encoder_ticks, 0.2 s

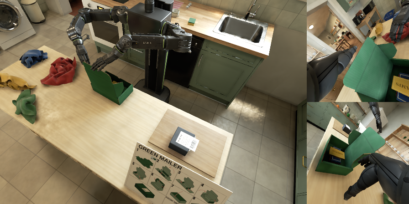R joints 67 71 -63 109 105 -51 -29, 506 -225 994, 13 18 -97, 51 83 23, 81, tips 13 -11 103, 18 89 104, 4 90 105, -11 90 102, -24 88 86. L joints 117 35 -104 100 86 -47 36, 567 30 1108, 14 -10 -99, -79 59 -17, 25, tips 47 -87 62, 23 -121 81, 3 -129 86, -15 -122 82, -33 -101 74. Torso joints 689. Base. Camera 1072 589 1769, -53 -26 -81, -50 87 5
2810,2851,1331,3287,3246,1467,1722,81,13,-11,103,18,89,104,4,90,105,-11,90,102,-24,88,86,3377,2443,866,3186,3031,1513,2453,25,47,-87,62,23,-121,81,3,-129,86,-15,-122,82,-33,-101,74,689,0,0,2048

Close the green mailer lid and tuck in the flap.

2797,2771,1360,3084,3339,1398,1492,81,12,-10,103,18,89,104,4,90,105,-11,91,102,-23,88,86,3376,2443,866,3186,3030,1514,2454,25,47,-88,62,23,-121,82,3,-129,86,-15,-121,82,-33,-103,72,689,0,0,2048
